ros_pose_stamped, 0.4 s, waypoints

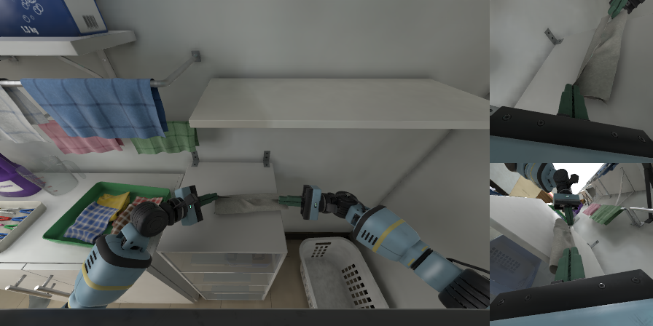R 484 -132 911, 9 100 0, 53 -5 84, 2. L 492 111 918, 63 -64 -44, -71 -26 -65, 1. Base. Head 0 43. Camera 151 0 1398, 73 0 -68, 0 -100 0
right_pose: {position: {x: 0.4837, y: -0.1318, z: 0.9107}, orientation: {x: -0.229, y: -0.671, z: -0.686, w: 0.166}}
right_gripper: {position: 0.0018}
left_pose: {position: {x: 0.4923, y: 0.1114, z: 0.9179}, orientation: {x: -0.591, y: 0.610, z: -0.527, w: 0.007}}
left_gripper: {position: 0.0013}
base: {forward: 0.0000, left: 0.0000, turn_left: 0.000}
head: {pan: 0.000, tilt: 0.749}

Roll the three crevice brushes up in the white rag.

right_pose: {position: {x: 0.4836, y: -0.1239, z: 0.9098}, orientation: {x: -0.228, y: -0.670, z: -0.688, w: 0.160}}
right_gripper: {position: 0.0031}
left_pose: {position: {x: 0.4923, y: 0.1198, z: 0.9177}, orientation: {x: -0.595, y: 0.610, z: -0.523, w: 0.008}}
left_gripper: {position: 0.0010}
base: {forward: 0.0001, left: 0.0000, turn_left: 0.000}
head: {pan: -0.002, tilt: 0.748}
